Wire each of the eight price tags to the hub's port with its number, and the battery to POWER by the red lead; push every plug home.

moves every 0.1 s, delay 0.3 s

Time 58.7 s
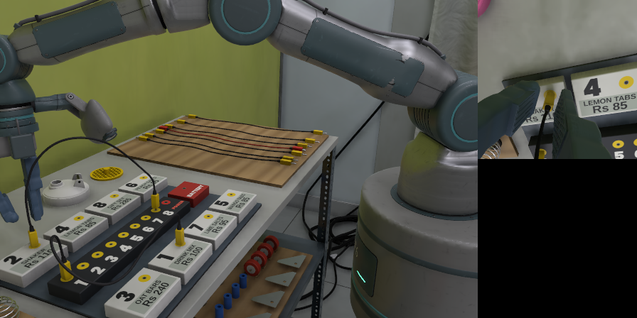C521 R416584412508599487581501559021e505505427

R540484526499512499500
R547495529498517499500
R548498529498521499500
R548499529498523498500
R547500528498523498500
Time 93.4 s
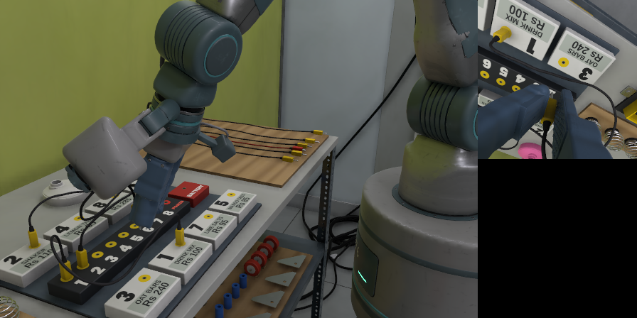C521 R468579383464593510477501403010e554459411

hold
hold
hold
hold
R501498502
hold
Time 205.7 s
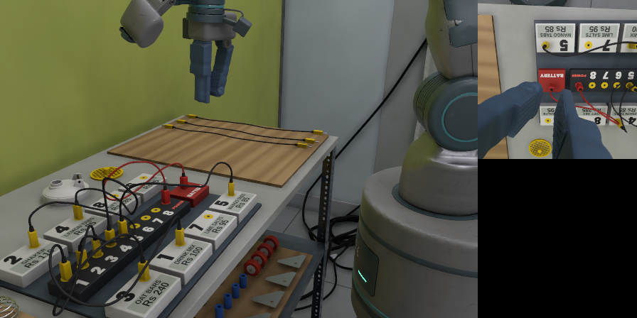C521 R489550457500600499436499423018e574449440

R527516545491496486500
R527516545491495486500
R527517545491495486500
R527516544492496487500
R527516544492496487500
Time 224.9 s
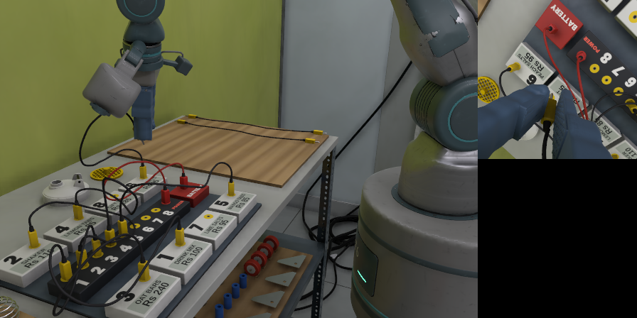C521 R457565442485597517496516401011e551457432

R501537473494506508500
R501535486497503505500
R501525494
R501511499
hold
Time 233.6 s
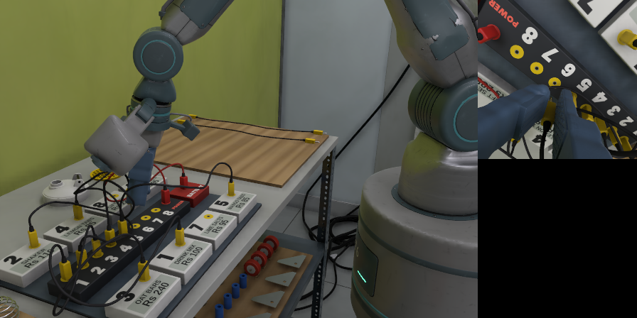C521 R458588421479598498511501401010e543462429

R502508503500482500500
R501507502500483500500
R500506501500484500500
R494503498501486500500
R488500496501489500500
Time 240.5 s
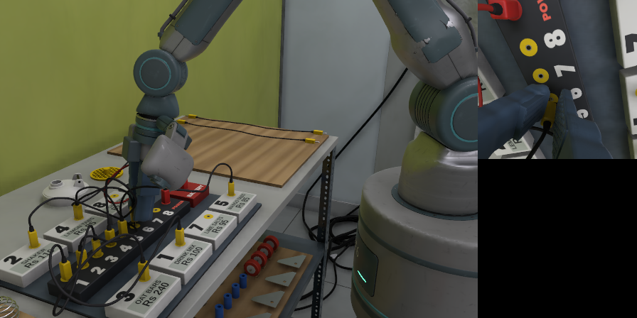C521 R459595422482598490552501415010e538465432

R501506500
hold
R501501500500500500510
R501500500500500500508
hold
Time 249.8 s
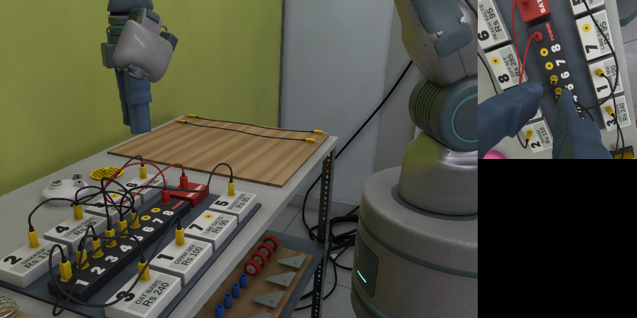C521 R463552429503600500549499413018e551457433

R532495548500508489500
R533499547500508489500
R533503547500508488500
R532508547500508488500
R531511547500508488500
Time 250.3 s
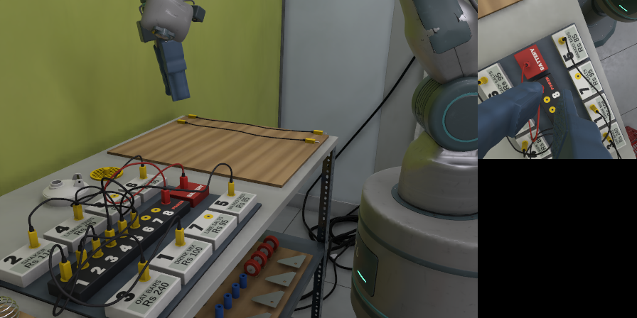C521 R479547453521598496536489407018e555456441

R531513546500508488500
R531514545500508489500
R531515545500508489500
R532515545500508488500
R531515544500508488500
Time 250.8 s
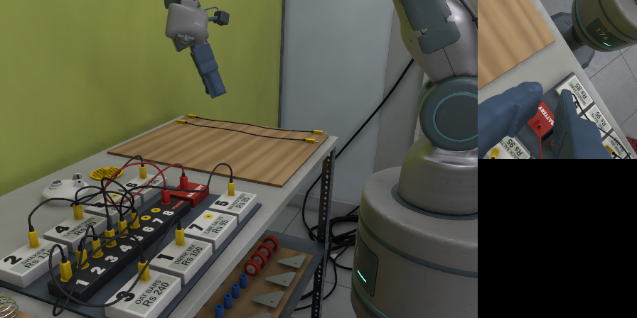C521 R495553477539591490518482403018e552458452

R531514544500508489500
R531514544500508489500
R531514544500508488500
R530514543500508488500
R530514543500507489500
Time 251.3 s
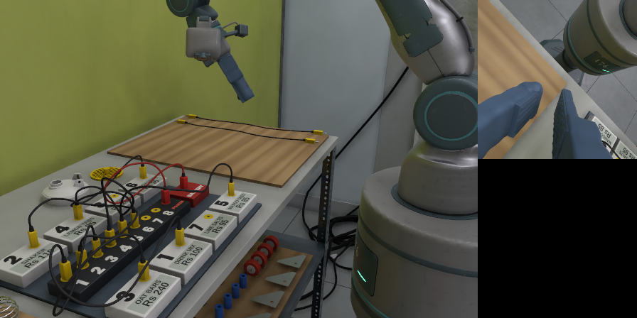C521 R511560501555581481498478402018e547465467

R531514544500507489500
R531514544500508489500
R530515543500508489500
R530514543500507489500
R530514543500507489500
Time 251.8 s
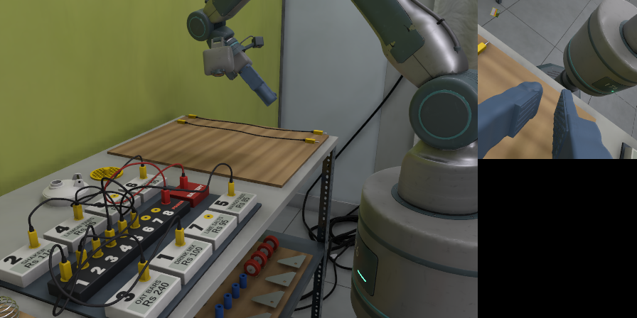C521 R527568525567568470479479405018e543478486

R530515542500507489500
R530519540500506490500
R528524535500506491500
R523530521500504493500
R516532507500503495500
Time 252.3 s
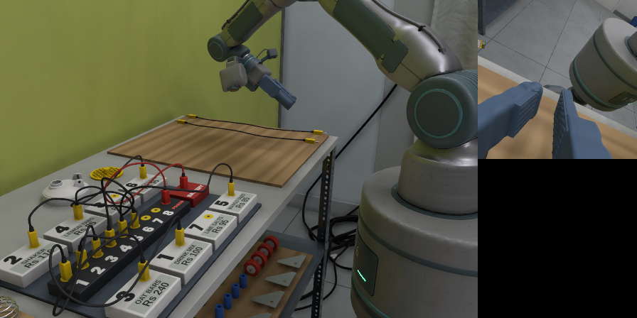C521 R542576548573554459462483409018e544497506

R508521499500501497500
hold
hold
hold
hold
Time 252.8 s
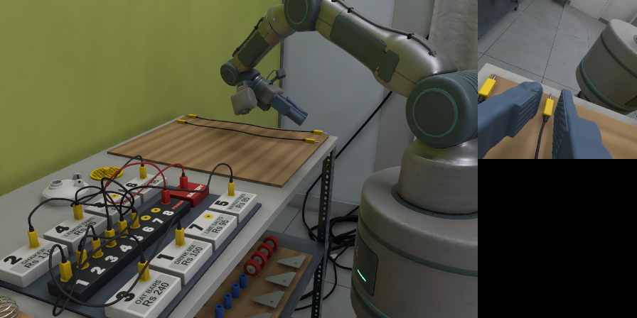C521 R549588554575548454455486412018e545509514

hold
R501499498
hold
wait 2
R506510492501500497500
R511521487501500495500
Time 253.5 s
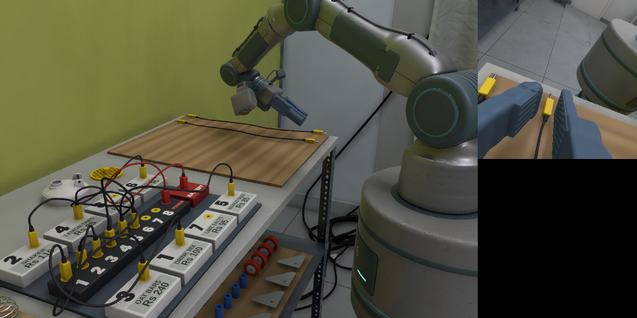C521 R549588553575548455456486411018e545509513

R513523486500499496500
R512518489500499498500
R509513491500500499500
R507509493
hold
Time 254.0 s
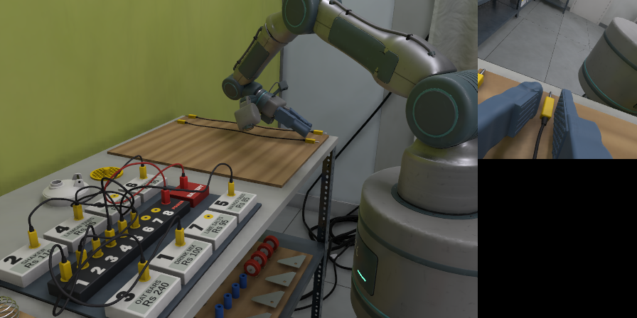C521 R554597549578544456456489411018e544511514

R502500498
hold
hold
R501499498500500500482
hold
hold
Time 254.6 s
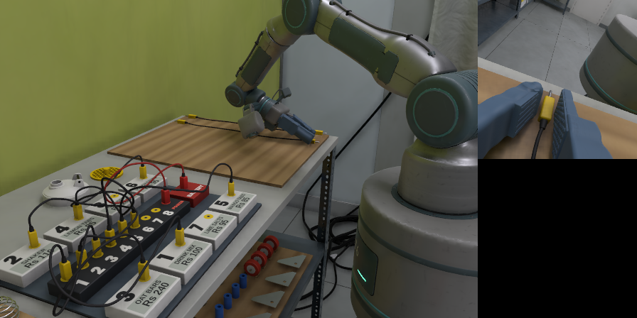C521 R555600547578543456456489411017e544511514

hold
R502493498
R503481497501500501500
R504466496502500503500
R505456494502500505500
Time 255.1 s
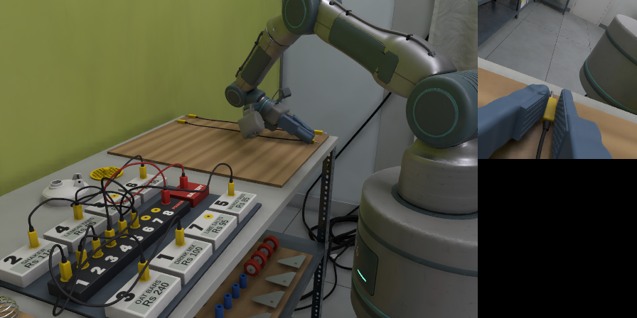C521 R555599547579543456456489411010e544511514

R505450493503500507500
R506447493504500509500
R506445493504499510500
R506445492504499510500
R506446492504500511500
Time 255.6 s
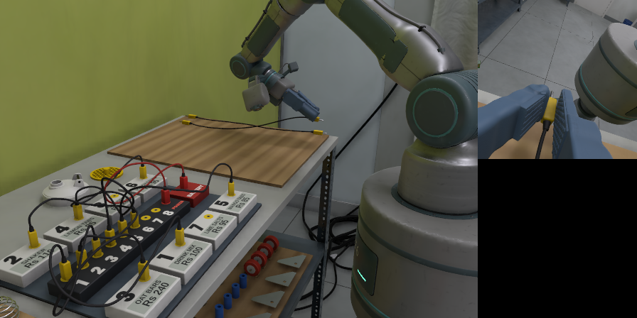C521 R558577544574554459457489410010e552489504

R506447493505500511500
R504447490505499511500
R499449484504499511500
R490459476504500511500
R478475466505500511500
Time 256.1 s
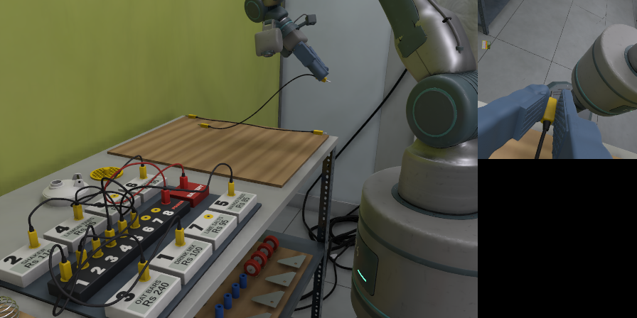C521 R560549540561571465461489408010e565466487

R470491460505499511500
R465503458504499511500
R464510458504500512500
R464513459504500512500
R464513459504500513500
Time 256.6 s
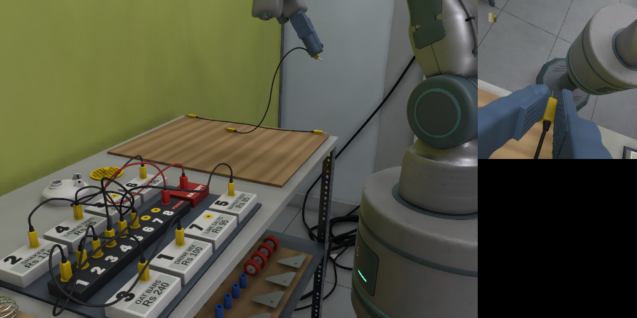C521 R548538523546585474465490407010e572455467

R464513459504500513500
R464513459504500513500
R463513459505500512500
R463513459505500512500
R463513458504500513500
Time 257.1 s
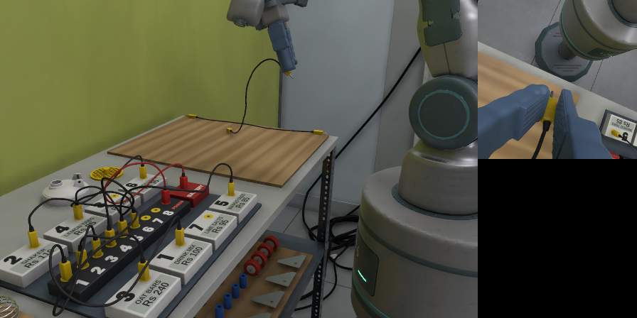C521 R528546501527594482469491405010e576450454

R463512459504499513500
R464512459504499513500
R463512459504500513500
R463512459504500513500
R463512459504499512500
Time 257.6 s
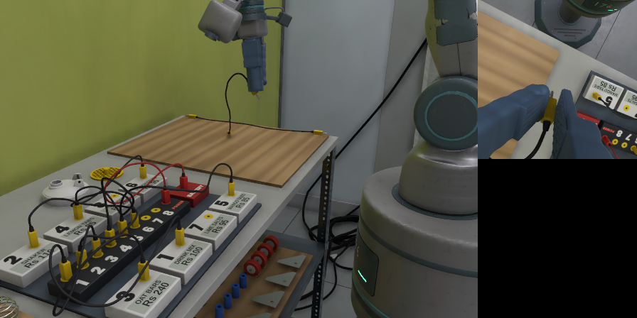C521 R508553480507599491472493404010e579449445

R463512459504499512500
R463512459504499513500
R464512459504499513500
R464512459505499513500
R463513459505499512500
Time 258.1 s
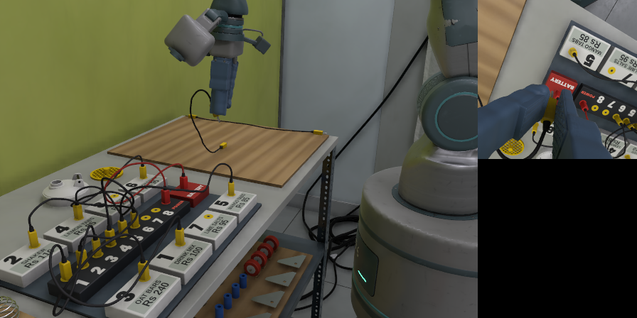C521 R488560459486599500474496403010e577449440

R463514459504499512500
R464516460503499511500
R468522463503499510500
R472530468503499508500
R480534477502499506500
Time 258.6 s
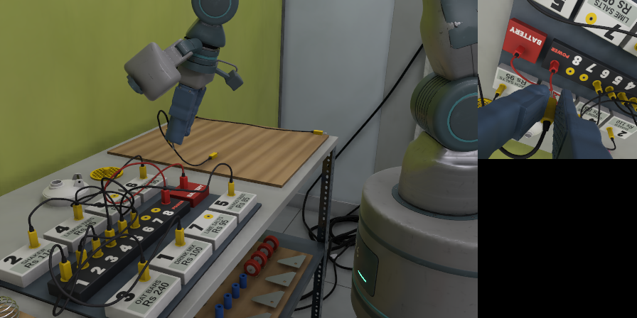C521 R468567438466594508476500403010e567451434

R489534488500500504500
R497525495
R501512499
hold
R501500501
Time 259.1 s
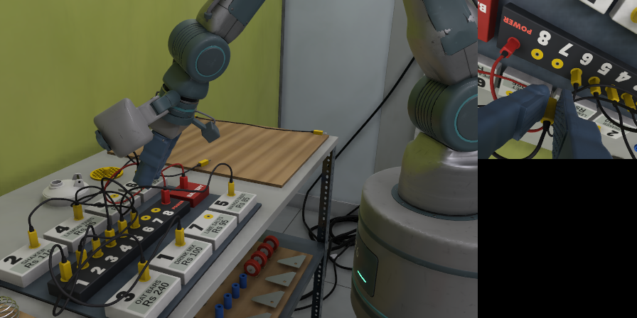C521 R459583427458590511476500403010e552457429

hold
R501506501
R502516503500500502500
R502521503499500502500
R502518502
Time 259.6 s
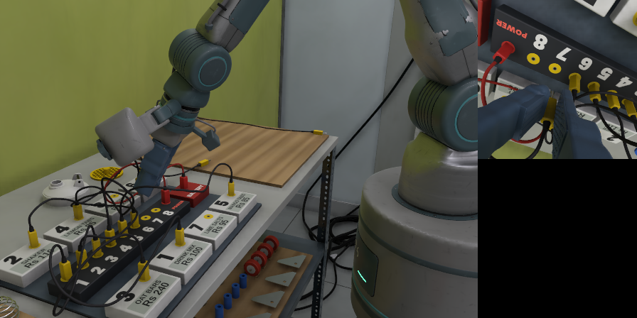C521 R459585427458590510476500403010e551457429

R502513501
R502509500
R502507500
R502506500
R502507500
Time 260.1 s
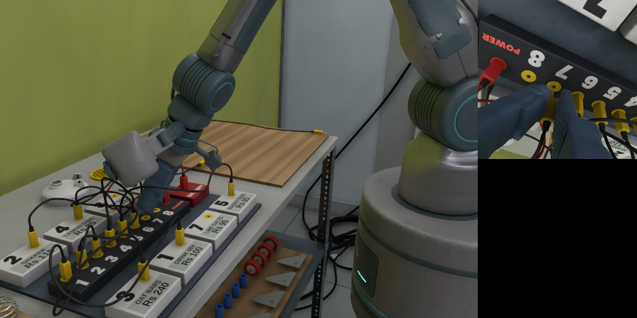C521 R459594428456589510476499403010e545461428

hold
hold
hold
R502505501
R501502501
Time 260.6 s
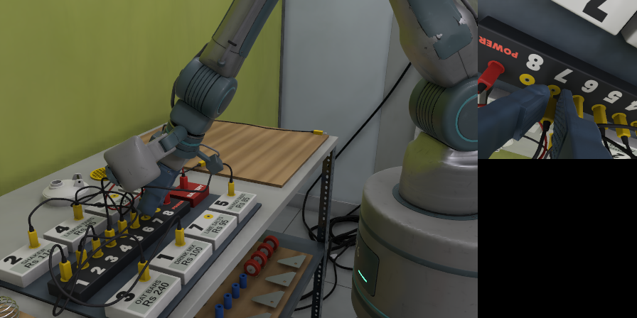C521 R459594428455589510476499403010e545461428

R501496501
R501491501
R501491500
R502495500
hold
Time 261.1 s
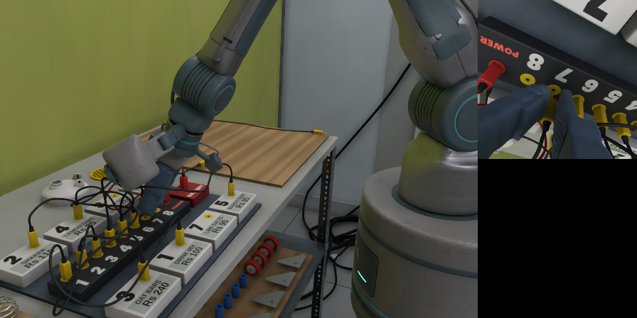C521 R459592428456589510476499403010e546460429

hold
hold
hold
R501499501
hold
R502499501
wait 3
R501500500
R501501499499499501500
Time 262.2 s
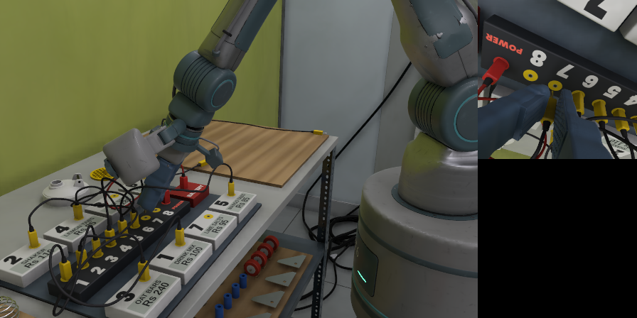C521 R460592429456589510476499403010e547460429

R501504498
R501506499
R501507500
R501507500
R502505500
hold
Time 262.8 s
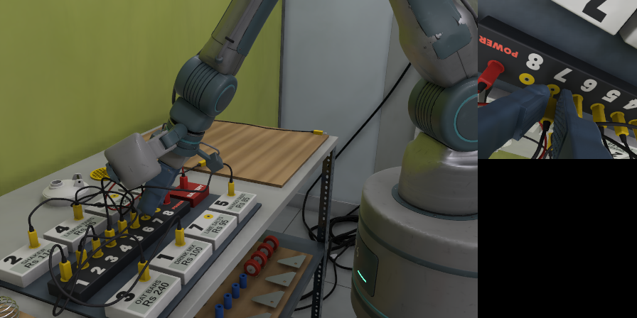C521 R459594428455589509477498403010e545461429

hold
R501503500
R501506500
R501507500
R501508500
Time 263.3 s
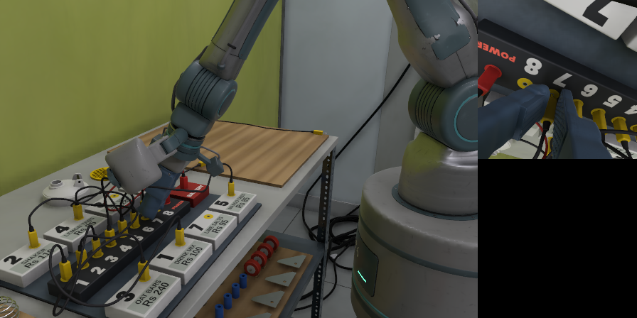C521 R460596428455589509477498403010e544461428

hold
hold
hold
R501502501
R501500501500500500510
R501499501500500500506
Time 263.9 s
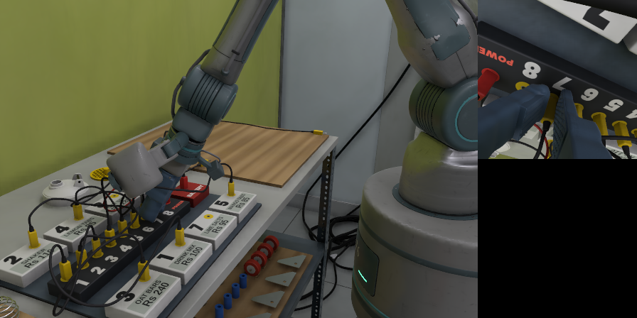C521 R460597428454589509477498403010e543462428

hold
hold
R500499501
R494497502501500500500
R489494503502500500500
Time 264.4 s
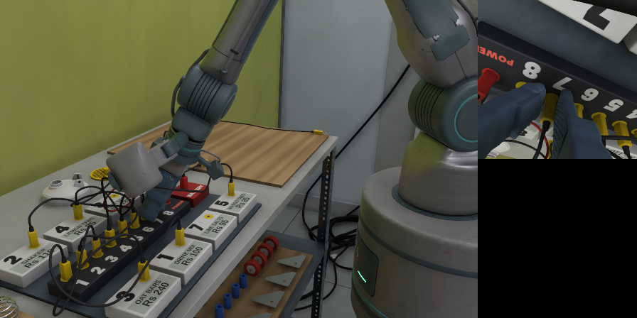C521 R460597428455589509477498403017e543462428

R492495503
hold
hold
hold
hold
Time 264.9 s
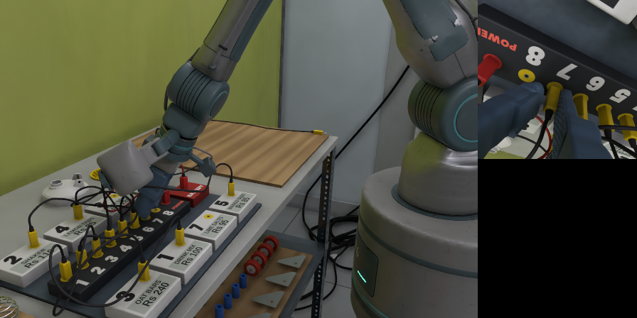C521 R456596429455589510477500403017e542463428

R501499501500500500483
hold
hold
hold
hold
R501502501
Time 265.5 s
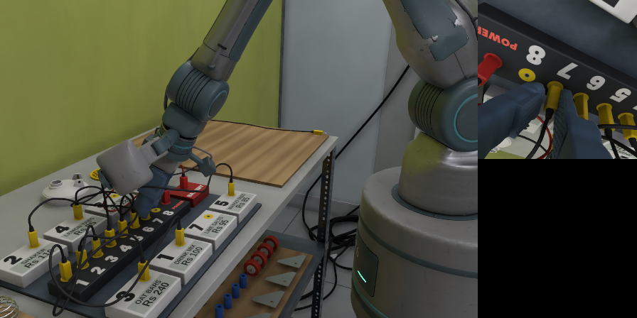C521 R456596429455589510477500403011e542463428

R501506501
R501509501
R501511501
R501510500
hold
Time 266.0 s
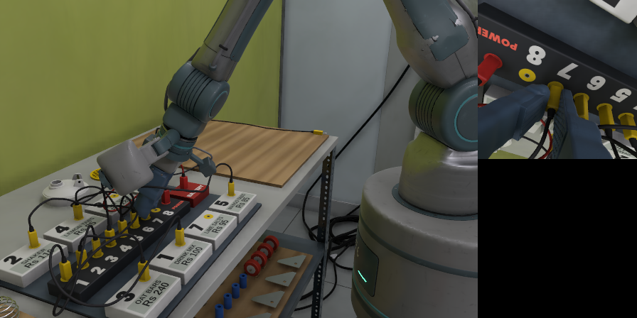C521 R456596429455588510477500403010e541463428

hold
R501505501500499500500
R501500501500499500510
R501499501500500500507
hold
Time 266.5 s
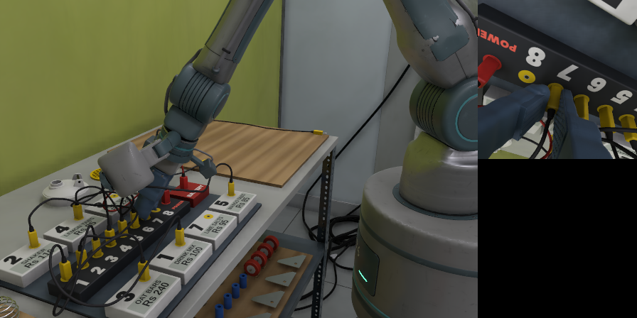C521 R456596429454588510477500403010e541463428

hold
R502497501
R503486500
R505474500
R510461498
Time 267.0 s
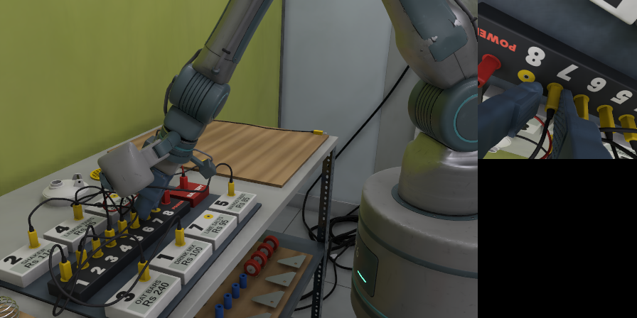C521 R456596429454588510478500403017e542463428

R515454496
R518448495
R518447496
R518447500501499498500
R517449507502497495500
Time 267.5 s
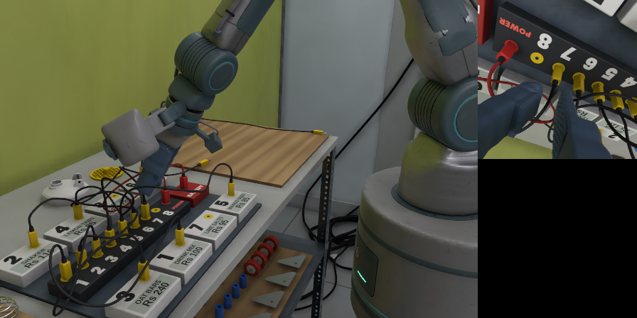C521 R461579428454588510477500403017e560453430

R513455521503493490500
R510463534504490484500
R506474544506487479500
R503483551508485476500
R502491555508483474500
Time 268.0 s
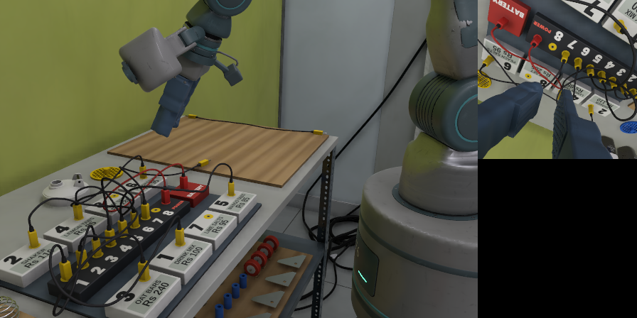C521 R469553433462592510485505401017e577449434

R503496557509483473500
R504503558510483473500
R504510557510483472500
R504518555510483472500
R503523553510483473500
